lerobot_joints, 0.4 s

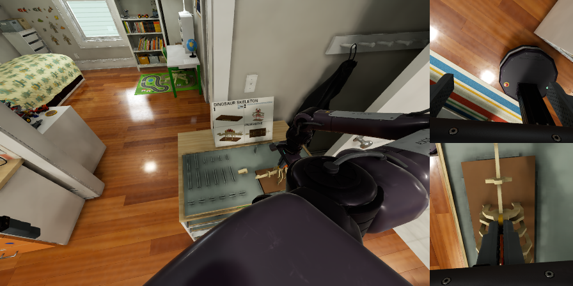R joints 68 116 -100 110 -60 -1 22, 204 -554 989, 0 0 -100, 87 -49 0, 4. L joints 146 53 -135 117 -80 29 144, 420 275 1220, 0 0 -100, 0 -100 0, 110. Torso joints 878. Base. Head -40 48. Camera 114 -52 1588, 51 -43 -75, -64 -77 0
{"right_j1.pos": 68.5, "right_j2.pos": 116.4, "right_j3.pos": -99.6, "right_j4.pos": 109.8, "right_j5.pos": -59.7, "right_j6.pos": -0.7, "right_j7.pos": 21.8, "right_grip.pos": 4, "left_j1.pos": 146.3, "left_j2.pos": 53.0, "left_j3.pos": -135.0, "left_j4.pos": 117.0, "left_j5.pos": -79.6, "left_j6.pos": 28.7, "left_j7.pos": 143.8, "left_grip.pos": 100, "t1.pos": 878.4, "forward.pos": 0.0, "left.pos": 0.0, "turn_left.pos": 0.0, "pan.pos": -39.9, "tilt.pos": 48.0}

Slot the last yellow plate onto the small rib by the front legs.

{"right_j1.pos": 68.0, "right_j2.pos": 115.3, "right_j3.pos": -101.4, "right_j4.pos": 108.9, "right_j5.pos": -57.4, "right_j6.pos": -1.1, "right_j7.pos": 21.8, "right_grip.pos": 0, "left_j1.pos": 146.3, "left_j2.pos": 53.0, "left_j3.pos": -135.0, "left_j4.pos": 117.0, "left_j5.pos": -79.6, "left_j6.pos": 28.7, "left_j7.pos": 143.7, "left_grip.pos": 100, "t1.pos": 878.4, "forward.pos": -0.1, "left.pos": 0.0, "turn_left.pos": 0.0, "pan.pos": -39.9, "tilt.pos": 48.0}
